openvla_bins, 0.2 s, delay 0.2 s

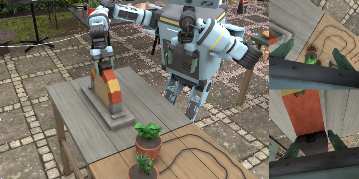R -160 -105 1414, 15 95 28, 86 -26 43, 75. L 212 -110 1188, -4 83 55, 75 39 -54, 110. Base. Camera 1771, 3 -84 -55

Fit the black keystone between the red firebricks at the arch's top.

129 97 116 128 128 128 220 128 128 128 128 128 128 255 128 128 128
